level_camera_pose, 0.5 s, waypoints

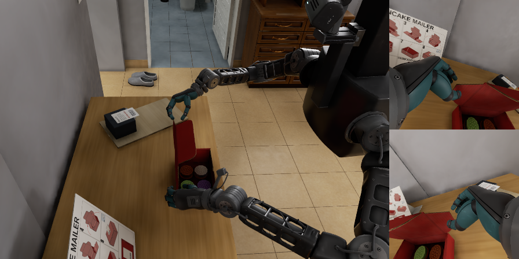R -37 816 1010, -14 59 -79, -98 1 18, 30, tips 15 24 124, 21 69 125, 4 69 126, -13 69 122. L -16 825 638, -28 59 76, 94 0 34, 30, tips 15 -24 124, 21 -69 125, 4 -70 125, -13 -70 122. Base. Camera 1017, 3 66 75, 100 -5 0
R491704502486559421402501518030t500500500i500500500m500500500r500500500 L496706410472559576594500534030t500500500i500500500m500500500r500500500 B500500500

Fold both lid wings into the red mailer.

R488709493486559421402501518030t500501500 L495709412472559576594500535030t499500500
